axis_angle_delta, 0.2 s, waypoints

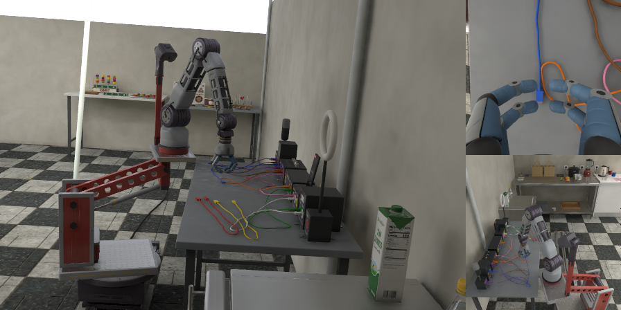R 479 -356 845, 1 1 -100, 100 6 1, 16, tips 19 -16 131, 18 16 130, -18 16 130, -18 -16 130. Base. Camera -116 -2477 1420, 28 94 -21, 96 -27 7

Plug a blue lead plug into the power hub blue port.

position: -0.9 -0.5 -0.9; rotation: -0.12 0.24 -0.96 3.0; thumb: 0.0 0.0 0.0; index: 0.0 0.0 0.0; middle: 0.0 0.0 0.0; ring: 0.0 0.0 0.0
base: 0.0 0.0 0.0
